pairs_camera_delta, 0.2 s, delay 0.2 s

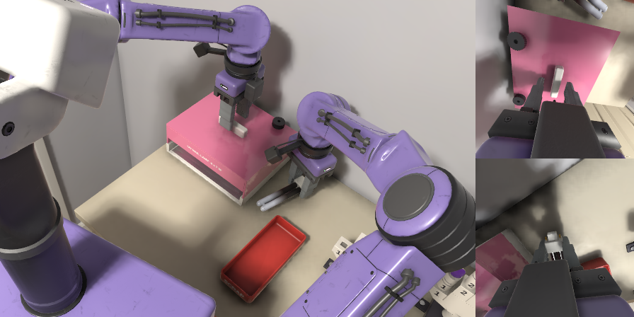R 134 56 923, -8 63 77, 54 68 -50, 31. L -7 -87 903, -11 65 75, -63 54 -56, 42. Base. Camera 749, 11 -65 -75

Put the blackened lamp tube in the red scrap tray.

R: position x=-20 y=+0 z=-104 rotation rx=+0.7 ry=-5.2 rz=-6.4 grip=-16 | L: position x=-54 y=-55 z=-41 rotation rx=+0.0 ry=+0.0 rz=-0.1 | base forward=+0 left=+0 turn_left=+0.0
